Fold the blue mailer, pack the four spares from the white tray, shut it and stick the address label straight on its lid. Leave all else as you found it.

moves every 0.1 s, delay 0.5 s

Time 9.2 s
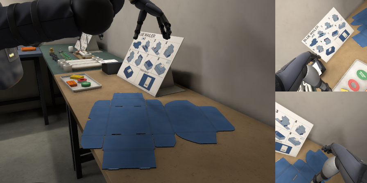C520 R509519456500600500597500525096t515488623i521606624m504606625r487607622l472604602e471498374 L432531548500600500403500475096t515512623i521394624m504394625r487393622l472396602e350534562

hold
R500498500 L500498500
R500493500e500494500 L500493500e500494500
R500487500e500487500 L500487500e500487500
R500481499e500481500 L500481500e500481500
R499476499e500478500 L499476499e500476501
R500474500e500476500 L500474499e500474501
R500476500e500477500 L500476500e500476501
R500478500e500479500 L500478500e500478500
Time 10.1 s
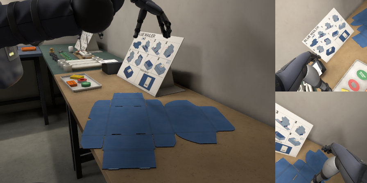C520 R509516456500600500597500525096t515488623i521606624m504606625r487607622l472604602e471495375 L432528549500600500403500475096t515512623i521394624m504394625r487393622l472396602e350531562

R500479500e500479500 L500479500e500480500
R500479500e500479500 L500479500e500479500
R500479499e500479500 L500479500e500479500
R500479500e500479500 L500479500e500479500
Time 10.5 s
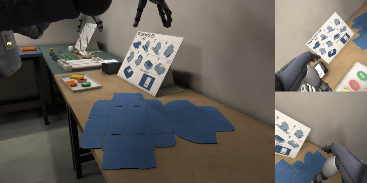C520 R509505456500600500597500525096t515488623i521606624m504606625r487607622l472604602e471486375 L432517548500600500403500475096t515512623i521394624m504394625r487393622l472396602e350520563

R500480500e500479500 L500480500e500480500
R500481500e500480500 L500481499e500481500
R500481499e500481499 L500481499e500481500
R499481499e500481500 L500481500e500481500
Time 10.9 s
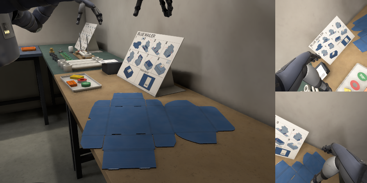C520 R509496456500600500597500525096t515488623i521606624m504606625r487607622l472604602e471477375 L432508549500600500403500475096t515512623i521394624m504394625r487393622l472396602e350511563

R499482500e500482500 L500481500e500482500
R500481500e500482500 L499481500e500482500
R500483500e500483500 L499483500e500484499
R500488500e501485499 L500488500e500489498
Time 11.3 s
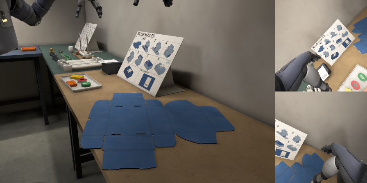C520 R509487456500600500597500525096t515488623i521606624m504606625r487607622l472604602e471468375 L432500548500600500403500475096t515512623i521394624m504394625r487393622l472396602e350503563

R500495500
hold
hold
hold
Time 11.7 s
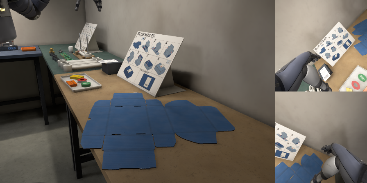C520 R509479456500600500597500525096t515488623i521606624m504606625r487607622l472604602e471460375 L432492549500600500403500475096t515512623i521394624m504394625r487393622l472396602e350495563

hold
R499511482500502501500 L512507485500502501500
R498522466500504502500 L524515472500503501500
R499523466500504502500 L523515472500503501500e495453507
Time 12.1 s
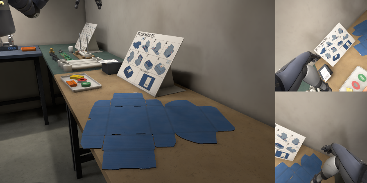C520 R509479456500600500597500525096t515488623i521606624m504606625r487607622l472604602e471458374 L432491549500600500403500475096t515512623i521394624m504394625r487393622l472396602e350494562

R500517475 L516511479500502501500e503476504
R499513482500502501500 L512510485e518506501
R498511486500502501500 L512510487499502500500e524519500
R498514483499502502500 L515511485499502501500e530521498
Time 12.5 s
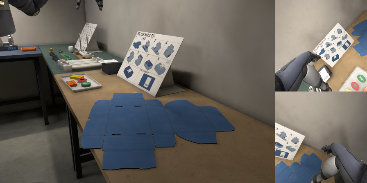C520 R508483449499600500598501522096t515488623i521606624m504606625r487607622l472604602e471461368 L437494544499600500403499477096t515512623i521394624m504394625r487393622l472396602e350487564

R499521470499503502500 L522514476500503501500
R499527459500504502500 L528518466501504502500
R499529456501505503500 L530520463501504502500
R499529457500505503500 L530521464500504502500
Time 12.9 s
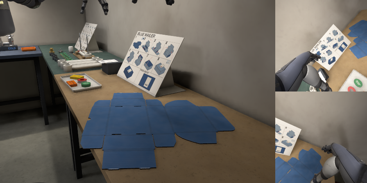C520 R508489440497600500598502519096t515488623i521606624m504606625r487607622l472604602e471465359 L443499536498600499402498480096t515512623i521394624m504394625r487393622l472396602e355484565

R498529459500505503500 L529521467500504502500
R497529460500504502500 L528521467500504501500
R497529459499504502500 L529521466500504501500
R498529458499505503500 L529521465500504502500
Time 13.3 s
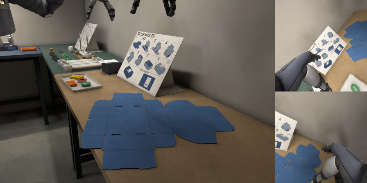C520 R508500425494600501599506513096t515488623i521606624m504606625r487607622l472604602e467471345 L454506523495600500401495485096t515512623i521394624m504394625r487393622l472396602e375496561

R499529458500505503500 L530520465500504502500
R499529458500505502500 L530521466500504501500
R498529459500505502500 L530521467500504501500
R498529459500505502500 L529521467499504502500
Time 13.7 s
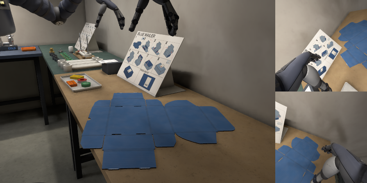C520 R507513408491600500599509507096t515488623i521606624m504606625r487607622l472604602e459477330 L466515509492600500401492491096t515512623i521394624m504394625r487393622l472396602e392505552

R498529458500505503500 L529521466499504502500
R499529458500504503500 L529521465500504501500
R499530458500504502500 L530521465500504501500
R498530458500505502500 L530521466500504501500
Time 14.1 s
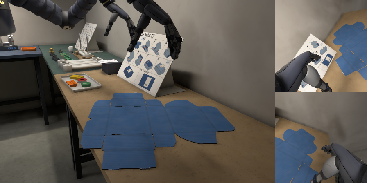C520 R506525390487599501599513499096t515488623i521606624m504606625r487607622l472604602e449480318 L479524494489599501401489497096t515512623i521394624m504394625r487393622l472396602e406509541

R498529458499505502500 L530520467500504501500
R499529459499505502500 L530521466500504501500
R499529459500505502500 L530521466500504501500
R499526463500504502500 L530521466500504501500
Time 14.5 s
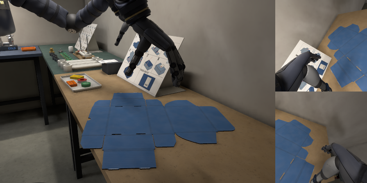C520 R506538372484599503598516493096t515488623i521606624m504606625r487607622l472604602e439481309 L492534480485599501401485503096t515512623i521394624m504394625r487393622l472396602e418512528

R499514479 L530521466499504502500
L530521466499504502500
R500499501 L530521466499504501500e520479457
L527518471500503500500e518473461
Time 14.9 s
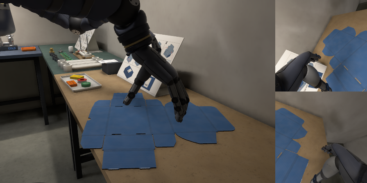C520 R505551354481598503597520485096t515488623i521606624m504606625r487607622l472604602e431481304 L505543465483598503402483509096t515512623i521394624m504394625r487393622l472396602e427511513

L516509485
L505502495
L500500501
R499499502 L499500502499500500500
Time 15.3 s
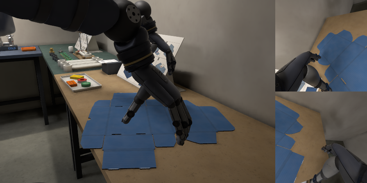C520 R505555348480598503597520484096t515488623i521606624m504606625r487607622l472604602e429481302 L518552450479598503404479516096t515512623i521394624m504394625r487393622l472396602e436505495

hold
hold
B498500502
B491500514
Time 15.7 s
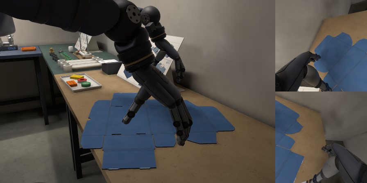C520 R505554348480598503597520484096t515488623i521606624m504606625r487607622l472604602e429481303 L522554446480598504404479517096t515512623i521394624m504394625r487393622l472396602e439501488

B480499532
R498498502 L497498502 B470499550
L496497503 B464498557
R497497502 B464498556
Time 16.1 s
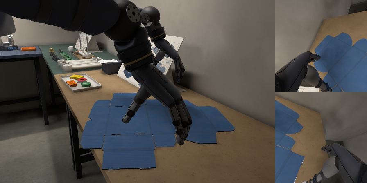C520 R505555348480598503597520484096t515488623i521606624m504606625r487607622l472604602e429481303 L522555446479598504404479517096t515512623i521394624m504394625r487393622l472396602e438501489

B470499546
B482499527
R503503498
R503503498 L504502499
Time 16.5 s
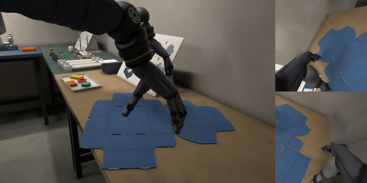C520 R503555364479598501598521496096t515488623i521606624m504606625r487607622l472604602e433481309 L507555464479598501402479504096t515512623i521394624m504394625r487393622l472396602e419501495

L503502500
hold
R498498500
hold
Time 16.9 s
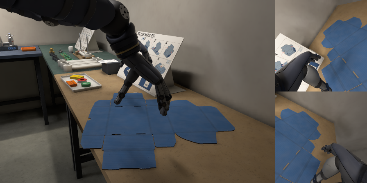C520 R499554376480598499598520505096t515488623i521606624m504606625r487607622l472604602e436481314 L493554475480598499402480495096t515512623i521394624m504394625r487393622l472396602e403501498

hold
hold
R501520500 L500520500e500501498
R500539500 L499540499e501501494
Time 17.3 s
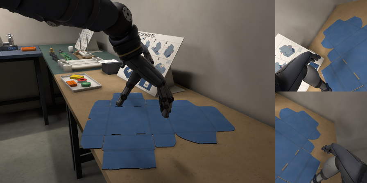C520 R499554375480598499598520505096t515488623i521606624m504606625r487607622l472604602e435481314 L495554474479598499402479495096t515512623i521394624m504394625r487393622l472396602e404501497

R499548500 L499549500e503502488
R501546500 L501546500e504503480
R500539500 L501538500e504504475
R500530500 L501530500
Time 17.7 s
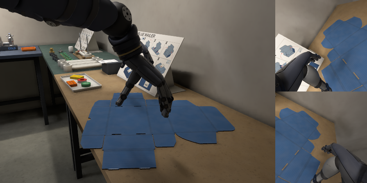C520 R500557375480598499598520505096t515488623i521606624m504606625r487607622l472604602e436482314 L495557474479598499402479496096t515512623i521394624m504394625r487393622l472396602e404501497

R499521500 L500519501
R499514500 L499512500
R500506500 L499506500
R500502500
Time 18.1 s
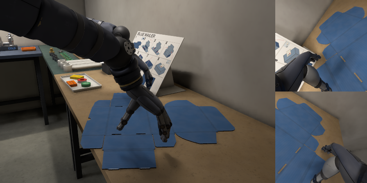C520 R500577375479598499598521505096t515488623i521606624m504606625r487607622l472604602e439488319 L495577474479598499402479496096t515512623i521394624m504394625r487393622l472396602e405502489

hold
hold
R500499500
R500498500e500501499 L500499500e499505510
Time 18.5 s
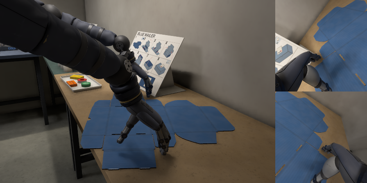C520 R500583375479598499598521505096t515488623i521606624m504606625r487607622l472604602e439491321 L495583474479598499402479495096t515512623i521394624m504394625r487393622l472396602e407502479

Re499503497 Le498510520
Re498507496 Le498513523
Re498509496 L500499501e498513520
Re498509496 Le499513516
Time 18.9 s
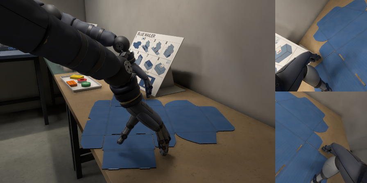C520 R500583375480598499598520505096t515488623i521606624m504606625r487607622l472604602e439491321 L495583474479598499402479495096t515512623i521394624m504394625r487393622l472396602e406502479

R500500500e498508497 L500499500e499510512
Re499506498 Le500507508
hold
hold
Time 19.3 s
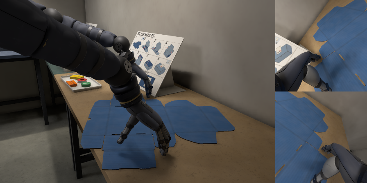C520 R500583375480598499598520505096t515488623i521606624m504606625r487607622l472604602e439494319 L495583474479598499402479495096t515512623i521394624m504394625r487393622l472396602e406507488

R500500500
hold
hold
R500503500 L500503500
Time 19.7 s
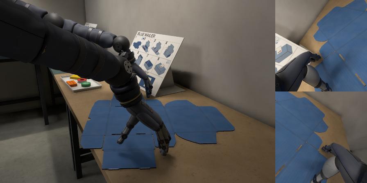C520 R500583375480598499598520505096t515488623i521606624m504606625r487607622l472604602e438496318 L495583474479598499402479495096t515512623i521394624m504394625r487393622l472396602e405511491

R500504500 L500505500
R499503500
R499502500
hold
hold
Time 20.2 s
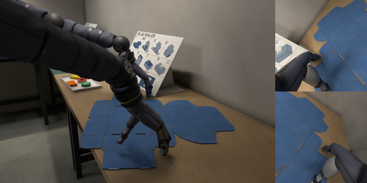C520 R500584375480598499598520505096t515488623i521606624m504606625r487607622l472604602e438497318 L495583474479598499402479495096t515512623i521394624m504394625r487393622l472396602e405511491

R499505500
R499507500
hold
Rm501502501
hold
L501501500
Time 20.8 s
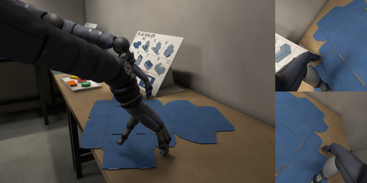C520 R500584375480598499598520505096t515488623i521606624m504606625r487607622l472604602e438497318 L495584474479598499402479495096t515512623i521394624m504394625r487393622l472396602e405511490

hold
Rm501503501
hold
Rm501504500 L502502500
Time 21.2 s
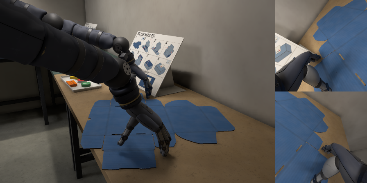C520 R500584375482598499598518505096t515488623i521606624m504605625r487607622l472604602e438497318 L495584474479598499402479495096t515512623i521394624m504394625r487393622l472396602e405511490

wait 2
Rm500504500
hold
R498506500m500505500 L498501500m500498500
R495505500 L492501501
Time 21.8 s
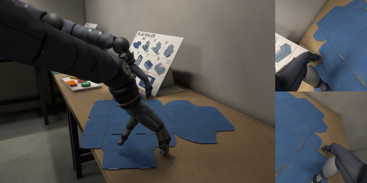C520 R500584375482598499598518505096t515488623i521606624m504605625r487607622l472604602e438497318 L495584474480598499402479495096t515512623i521394624m504395625r487393622l472396602e406511489

R492504499 L485501501500499501500
R491504499 L479501500500497501500
R491504499 L476501499500495500500m500501500
R491503499500498503500m501497501 L474501497500494500500m500502500
R491503500500496502500m501493502 L474500496500494501500
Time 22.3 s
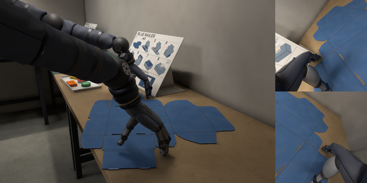C520 R500584375482598499598518505096t515488623i521606624m504607625r487607622l472604602e438497318 L493584474480598499402480495096t515512623i521394624m504392625r487393622l472396602e404512493

R491503501500495502500m501491502 L474500496500494501500
R491503502500493502500m501491502 L474500496500494501500m500502501e488503519
R491503502500492502500m501491502 L473501497499494501500e489502518
R491503502500493502500m501492502 L474501497500494501500
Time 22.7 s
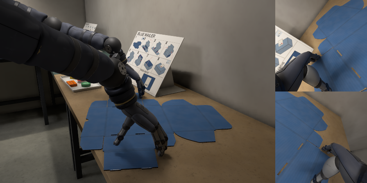C520 R497584375481598499598519506096t515488623i521606624m504615624r487607622l472604602e437496317 L484584474480598498403480489096t515512623i521394624m504392625r487393622l472396602e398516507

R491503503500493502500m501492501 L474501496500494501500
R491503503500492502500 L474501496500494501500
R491503502500492502500 L473501497500494501500
R491503502500493502500 L473501496500494501500
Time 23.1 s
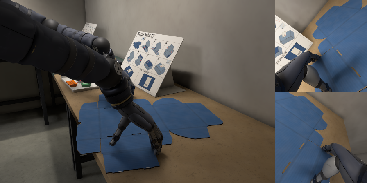C520 R494584375482598497597519515096t515488623i521606624m504609625r487607622l472604602e436495315 L472584472480598496404480480096t515512623i521394624m504393625r487393622l472396602e392517515

R490503503500493502500 L473502496500494501500
R490503503499492502500m500498501 L473502497500494501500m499503500
R491503502499492501500m500499501 L473502497499494501500
R491503502500492501500m501500501 L473502497499494501500m499503500e490504507
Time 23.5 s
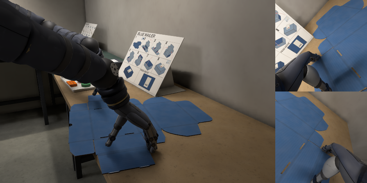C520 R491584376482598495595519525096t515488623i521606624m504604625r487607622l472604602e435494314 L461584470481598495406480472096t515512623i521394624m504392625r487393622l472396602e387520520

R491503502500492502500m501500501 L473501496500494501500
R491503503500492502500m501500501 L474501496500493501500
R491503503500492502500m501500501 L474501496500494501500
R492503502500494502500 L480501498500495501500
